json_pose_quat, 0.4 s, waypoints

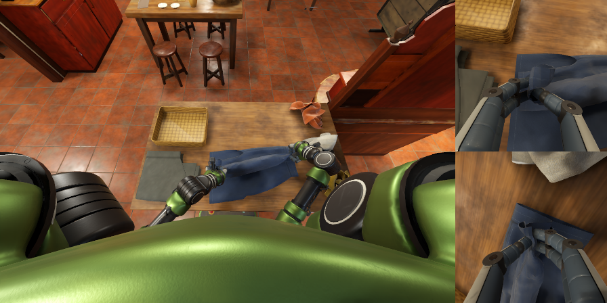R 405 -336 879, 29 0 -96, -84 -47 -26, 0, tips 0 -5 145, 12 11 146, -12 11 146. L 320 53 906, 61 0 -79, 1 -100 0, 0, tips 0 7 144, 12 -7 146, -12 -5 146. Base. Head 0 66. Camera 90 0 1608, 41 0 -91, 0 -100 0
{"right": {"position": [0.405, -0.336, 0.879], "rotation": [0.077, -0.849, 0.507, -0.126], "gripper": 0.000, "thumb": [0.000, -0.005, 0.145], "index": [0.012, 0.011, 0.146], "middle": [-0.012, 0.011, 0.146]}, "left": {"position": [0.320, 0.053, 0.906], "rotation": [0.000, -0.946, -0.003, -0.324], "gripper": 0.000, "thumb": [0.000, 0.007, 0.144], "index": [0.012, -0.007, 0.146], "middle": [-0.012, -0.005, 0.146]}, "base": [0.000, 0.000, 0.000], "head": [0.000, 1.149]}

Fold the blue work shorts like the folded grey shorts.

{"right": {"position": [0.433, -0.336, 0.907], "rotation": [0.078, -0.849, 0.507, -0.126], "thumb": [0.000, 0.026, 0.122], "index": [0.012, -0.015, 0.133], "middle": [-0.012, -0.014, 0.133]}, "left": {"position": [0.366, 0.052, 0.956], "rotation": [-0.002, -0.958, -0.013, -0.288], "thumb": [0.000, -0.024, 0.123], "index": [0.012, 0.019, 0.131], "middle": [-0.012, 0.018, 0.133]}, "base": [0.000, 0.000, 0.001], "head": [0.002, 1.149]}
